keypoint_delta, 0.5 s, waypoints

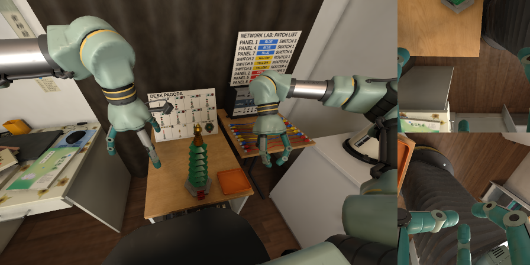R 236 352 264, 13 80 -58, 17 -60 -79, 22, tips 0 -16 133, 18 10 147, -18 11 146. L -162 282 263, 0 100 0, 68 0 -74, 142, tips 0 82 146, 71 -41 146, -71 -41 147. Base. Camera 613, 0 66 75, 100 0 0

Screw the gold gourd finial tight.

R499500500501497496500502503t500500500i500500501m500499500 L383538457528499532472499464t500500500i500500500m500500500 B500500500
